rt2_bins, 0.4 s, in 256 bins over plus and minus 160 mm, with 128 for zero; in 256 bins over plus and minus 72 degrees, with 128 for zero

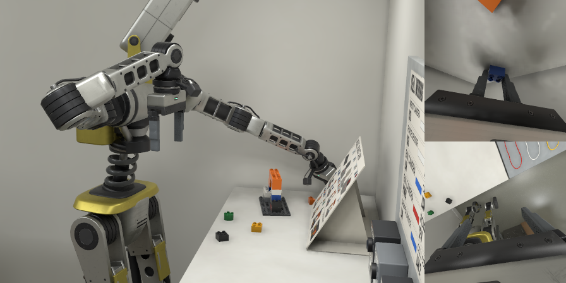R 270 -240 370, 0 0 -100, 0 -100 0, 110. L 497 670 23, 38 44 -81, -75 66 1, 31. Base. Camera 958 -1530 687, -39 89 -21, 91 41 1

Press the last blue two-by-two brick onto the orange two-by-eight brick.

0 128 128 128 128 128 128 0 127 127 138 128 128 128 210 128 128 128
